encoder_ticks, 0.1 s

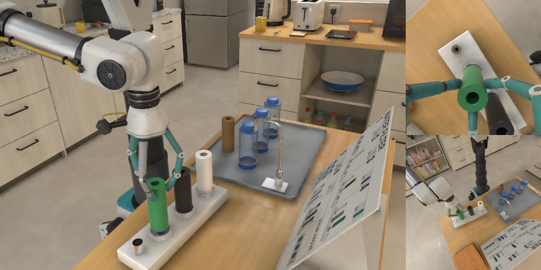R joints 66 76 -84 93 -97 73 83, 449 -435 163, 0 0 -100, -42 91 0, 37, tips 0 -26 198, 21 12 199, -22 12 199. Torso joints 486. Base. Camera 864 -853 609, -50 72 -48, 83 55 -3
2799,2910,1089,3108,940,2877,2995,37,0,-26,198,21,12,199,-22,12,199,486,0,0,2048

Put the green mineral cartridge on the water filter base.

2781,2900,1083,3094,933,2853,2994,23,0,-18,197,9,6,196,-10,5,195,486,0,0,2048
